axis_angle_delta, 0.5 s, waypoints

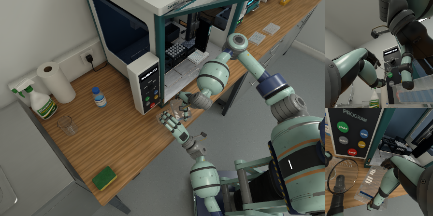R 474 -332 985, 13 4 -99, 25 -97 -1, 96, tips 15 -20 118, 21 114 119, 4 113 123, -13 114 117. L 548 -252 1036, 68 -73 -4, -24 -18 -95, 47, tips 15 -16 124, 21 -79 125, 4 -77 125, -13 -73 121. Camera 558 215 1826, 1 -55 -84, -100 -1 -1

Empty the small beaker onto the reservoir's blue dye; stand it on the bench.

right position: 0.0 0.0 0.0; thumb: -0.1 1.8 0.5; index: 0.0 -0.6 0.2; middle: 0.0 -1.1 0.2; ring: -0.1 -0.3 0.1
left position: 0.0 0.0 0.0; gripper: 3.2; thumb: 0.1 -2.2 -0.4; index: 0.0 1.2 -0.1; middle: 0.0 0.8 -0.2; ring: 0.0 0.1 0.0
